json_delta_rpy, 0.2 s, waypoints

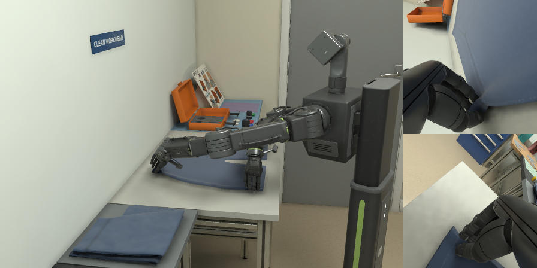R 248 240 14, 0 0 -100, -44 90 0, 4, tips 12 27 106, 18 44 106, 3 44 106, -10 46 103, -24 49 92. L 687 321 15, 54 15 -83, -44 89 -12, 10, tips 13 -26 105, 17 -50 106, 3 -46 106, -10 -47 102, -23 -50 92. Base. Camera -468 1531 706, 57 -76 -31, -80 -60 -2

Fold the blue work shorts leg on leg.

{"right": {"position": {"x": 0.6, "y": -0.5, "z": -3.2}, "rotation": {"roll": 0.0, "pitch": 0.1, "yaw": 0.0}, "grip": 0.00, "thumb": {"thumb_x": 0.0, "thumb_y": 4.0, "thumb_z": -1.0}, "index": {"index_x": -0.3, "index_y": -4.9, "index_z": -1.6}, "middle": {"middle_x": 0.0, "middle_y": -6.0, "middle_z": -1.0}, "ring": {"ring_x": 0.0, "ring_y": -6.0, "ring_z": 0.0}, "little": {"little_x": 0.0, "little_y": -6.0, "little_z": 0.0}}, "left": {"position": {"x": 0.8, "y": -0.6, "z": -3.1}, "rotation": {"roll": 0.2, "pitch": 0.2, "yaw": -0.1}, "grip": 0.03, "thumb": {"thumb_x": 0.0, "thumb_y": -6.0, "thumb_z": 0.0}, "index": {"index_x": 0.2, "index_y": -0.4, "index_z": -0.2}, "middle": {"middle_x": 0.0, "middle_y": 6.0, "middle_z": 0.0}, "ring": {"ring_x": 0.0, "ring_y": 6.0, "ring_z": 0.0}, "little": {"little_x": 0.0, "little_y": 5.0, "little_z": 0.0}}, "base": {"forward": 0.0, "left": -0.1, "turn_left": 0.0}}
